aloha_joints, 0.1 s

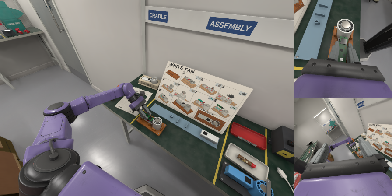R joints 145 108 93 141 131 58 -4, 291 -189 1429, 47 88 -7, 81 -47 -36, 94. L joints 55 61 113 90 100 87 -113, 489 210 972, -15 -76 -63, -98 20 0, 27. Torso joints 826. Base. Camera 123 35 1543, 63 30 -72, 44 -90 0
[0.969, 1.071, 1.971, 1.563, 1.745, 1.525, -1.965, 0.28, 2.537, 1.877, 1.626, 2.459, 2.279, 1.016, -0.076, 1.00, 0.826, 0.000, 0.000, 0.000]

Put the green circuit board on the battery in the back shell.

[0.960, 1.066, 1.967, 1.554, 1.746, 1.516, -1.974, 0.27, 2.537, 1.877, 1.627, 2.459, 2.279, 1.016, -0.076, 1.00, 0.826, 0.000, 0.000, 0.000]
